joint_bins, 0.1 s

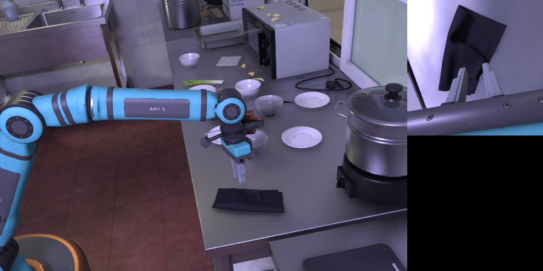R joints -40 27 73 -8 78 -17, 746 528 73, 10 -8 -99, -84 52 -13, 26. Camera 1291 -221 800, -56 64 -52, 79 60 -13

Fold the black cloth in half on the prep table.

129 126 130 132 127 113 61
